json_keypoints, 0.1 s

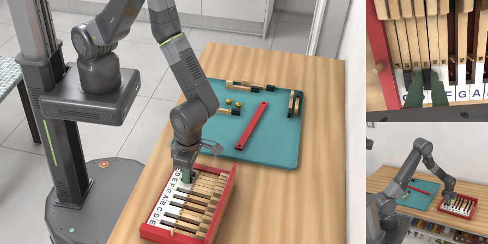R 443 -345 52, 0 0 -100, -15 -99 0, 11. Base. Camera 610 -1197 965, -16 76 -63, 98 20 -1
{"arm": {"points": [443.6, -345.0, 171.7, 445.7, -329.3, 51.7, 441.1, -360.2, 51.7]}, "base": [0.0, 0.0, 0.000]}

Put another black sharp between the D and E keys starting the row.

{"arm": {"points": [444.2, -345.0, 171.6, 447.0, -324.3, 51.7, 440.9, -365.0, 51.6]}, "base": [0.0, -0.2, 0.000]}
